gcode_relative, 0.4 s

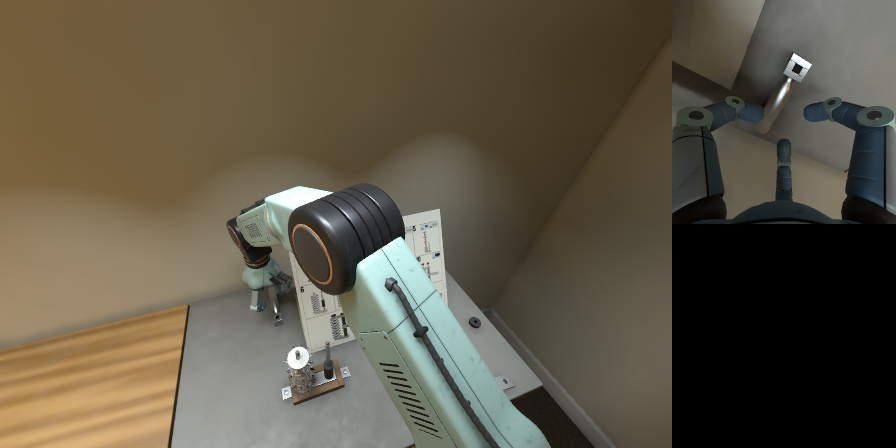R 527 235 915, -1 0 -100, -3 100 0, 48, tips 0 -32 132, 28 16 133, -28 16 133. Base. Camera 55 184 1534, 74 -24 -63, -30 -95 0

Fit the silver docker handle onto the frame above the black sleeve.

G91 G1 X7.3 Y-3.9 Z-18.8 A-0.1 B0.3 C1.0 S48.4
